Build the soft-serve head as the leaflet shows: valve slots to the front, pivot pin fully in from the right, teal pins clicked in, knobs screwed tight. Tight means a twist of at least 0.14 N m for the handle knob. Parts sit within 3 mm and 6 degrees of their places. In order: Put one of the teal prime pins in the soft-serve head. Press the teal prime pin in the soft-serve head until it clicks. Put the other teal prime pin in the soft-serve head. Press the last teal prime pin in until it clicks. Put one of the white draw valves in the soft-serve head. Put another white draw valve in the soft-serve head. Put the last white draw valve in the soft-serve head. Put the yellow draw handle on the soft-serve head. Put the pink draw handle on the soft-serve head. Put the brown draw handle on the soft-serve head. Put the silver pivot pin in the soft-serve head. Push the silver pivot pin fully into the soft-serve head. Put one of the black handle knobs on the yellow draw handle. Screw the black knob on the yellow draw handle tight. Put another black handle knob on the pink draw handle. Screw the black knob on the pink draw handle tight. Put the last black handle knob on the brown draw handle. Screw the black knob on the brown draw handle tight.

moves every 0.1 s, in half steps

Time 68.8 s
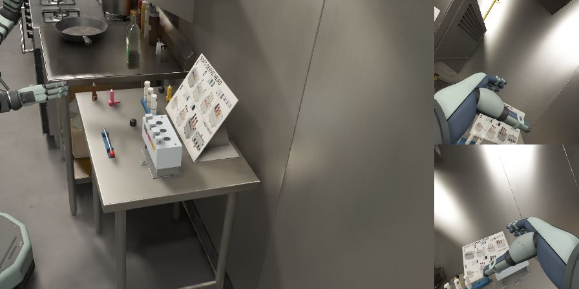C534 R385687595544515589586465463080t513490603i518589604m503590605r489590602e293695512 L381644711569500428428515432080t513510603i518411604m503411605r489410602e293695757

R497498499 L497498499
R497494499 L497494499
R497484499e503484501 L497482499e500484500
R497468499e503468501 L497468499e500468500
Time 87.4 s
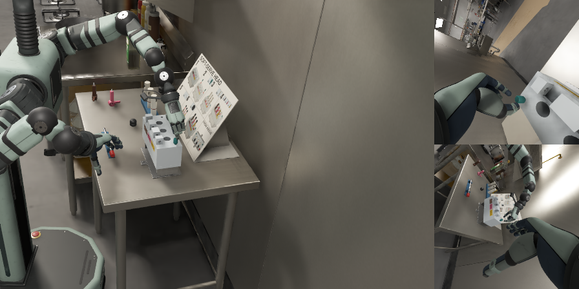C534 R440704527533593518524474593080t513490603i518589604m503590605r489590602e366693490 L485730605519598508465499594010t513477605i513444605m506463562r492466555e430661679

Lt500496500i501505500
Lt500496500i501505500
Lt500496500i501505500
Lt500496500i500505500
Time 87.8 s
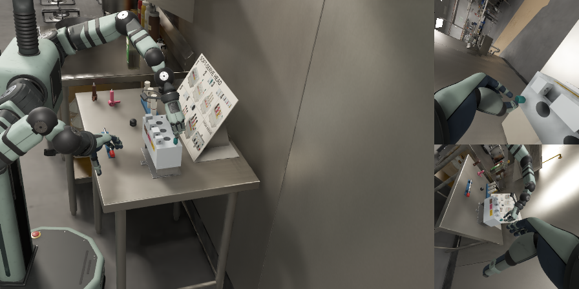C534 R440704527533593518524474593080t513490603i518589604m503590605r489590602e366693490 L485730605519598508465499594002t513472605i514451606m506463563r492466555e430661679

L496500502t500495500i500505500
L496508502i500505500
L496516502t500495500i501505500
L497518504t500495500i501504499
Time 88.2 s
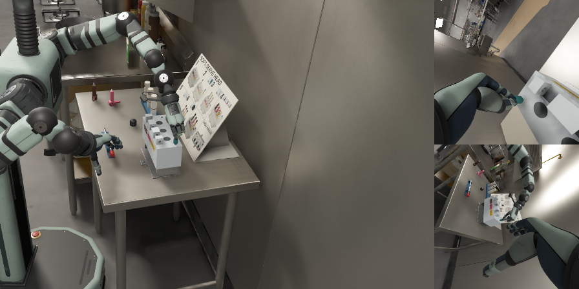C534 R440704527533593518524474593080t513490603i518589604m503590605r489590602e366693490 L485732604519598508465499594000t513467605i514456606m506463563r492466555e431662679

L497516506t500498499
L496520509t500493497i501508497m500500499r500500499
L497524511m500500498r500500498
L498524513m500500497
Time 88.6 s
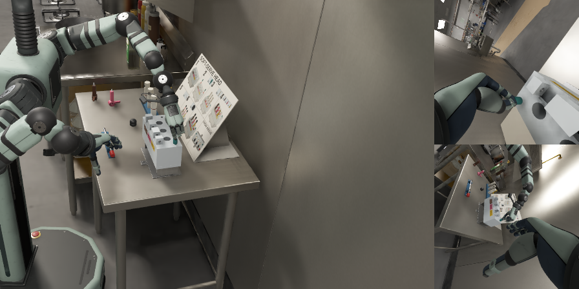C534 R439704526533593518524474593080t513490603i518589604m503590605r489590602e366693490 L485732604520598507465500594000t512468605i514458605m506463561r492466554e431663679

Lr500500498
L498522513
hold
hold
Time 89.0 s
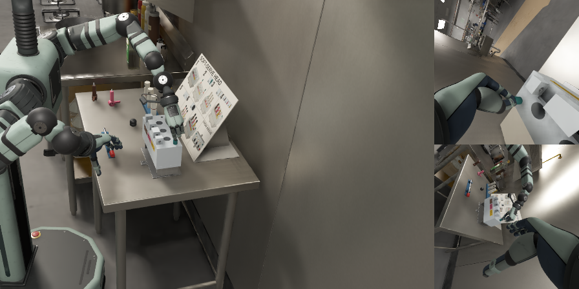C534 R440704526533593518524474593080t513490603i518589604m503590605r489590602e367693490 L485733605520598507465500594000t512467604i514458605m506463560r492466553e431663679

Lm500500499r500499499
hold
L495518512
L496520514
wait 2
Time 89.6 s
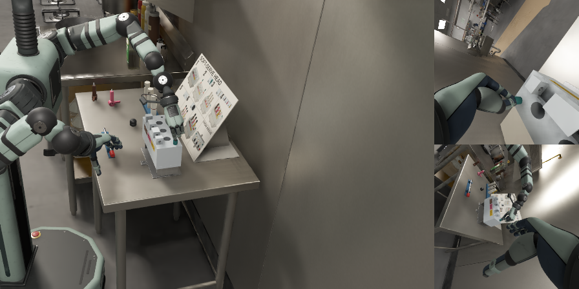C534 R440704526533593518524474593080t513490603i518589604m503590605r489590602e367693490 L485733605520598507465501594000t512467604i514458605m506463559r492465552e431664680

hold
L498502508t501495498i501504498
L499484510t501505500i500493501m500500501r500501502
L494458526503502501500t500518501i498480501m500500503r500501503
L484438550500504500500t500521500i498479500m500500504r500501504
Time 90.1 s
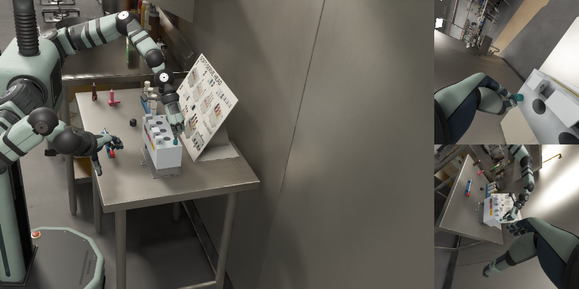C534 R440704527533593518524474593080t513490603i518589604m503590605r489590602e367693490 L485730607519598508465499594001t513472604i514453606m506463560r492466553e430661681

L476438573500506500500i499480499r500500502e472470566
L473448588500508500500e468478579
L473466597500508500500t500503500e464488584
L472482602499508503500i500498500
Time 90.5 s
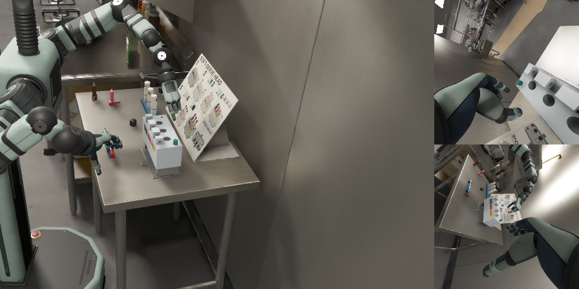C534 R440704527533593518524474593080t513490603i518589604m503590605r489590602e366693490 L480719624520598507470499595026t512488604i513434605m506463563r492466555e423655698

L471494605499508503500
L469496606500508500500
L469498606500508500500
L469502606501508502500
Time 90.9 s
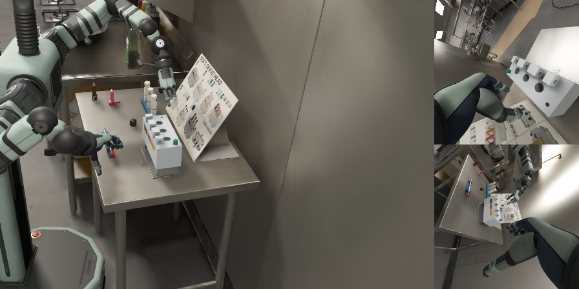C534 R440704527533593518524474593080t513490603i518589604m503590605r489590602e366693490 L474718646520598505476500597027t512488604i513434605m506463563r492466555e411656715

L471516600501508502500e454524562
L473532592499508503500
L480560575499508503500
L485584556500508500500
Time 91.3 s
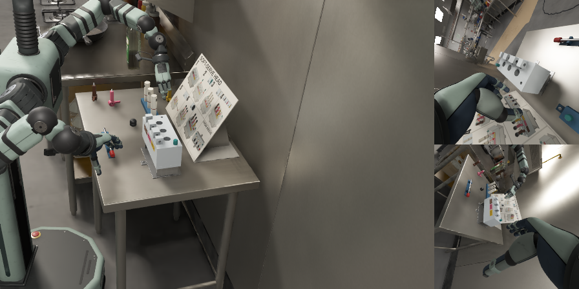C534 R440704527533593518524474593080t513490603i518589604m503590605r489590602e366693490 L469723664519598504481500598027t512488604i513434605m506463563r492466555e402662727

L487598543500508500500
L487598539500508500500
L488594536500508500500
L489586534500508500500e507544508
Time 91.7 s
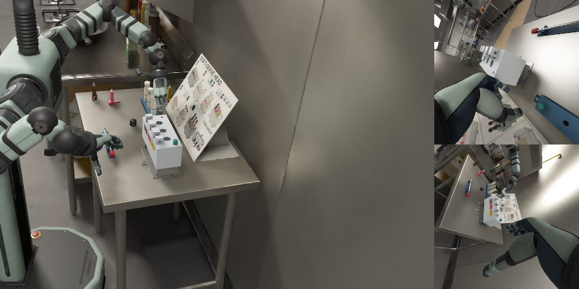C534 R440704527533593518524474593080t513490603i518589604m503590605r489590602e366693490 L466746674519598503488500599027t512488604i513434605m506463563r492466555e402671730

L492568527
L493546520500502500500
L496522509
L496506502
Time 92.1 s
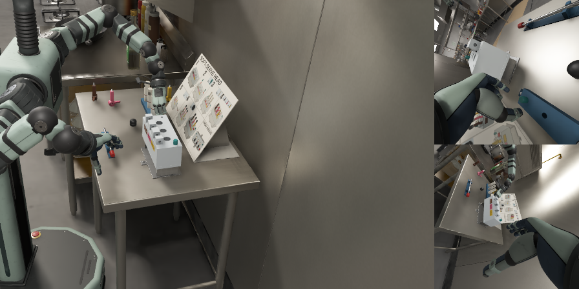C534 R440704527533593518524474593080t513490603i518589604m503590605r489590602e366693490 L465757678518598502490499600027t512488604i513434605m506463563r492466555e403676731

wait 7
L497498499
hold
hold
hold
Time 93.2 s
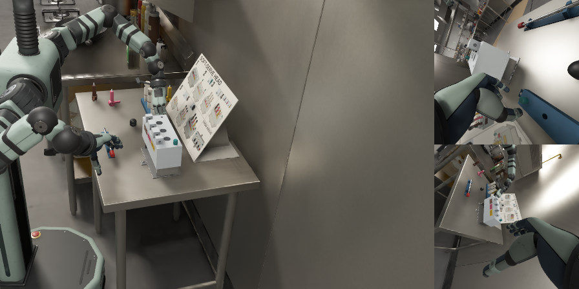C534 R440704527533593518524474593080t513490603i518589604m503590605r489590602e366693490 L464757678519598502490499600027t512488604i513434605m506463563r492466555e403676731

L501512497499502498500t500496500i500504500
L503524496t500494500i500505500
L504532498i500505500
L502532499t500495500i500506500
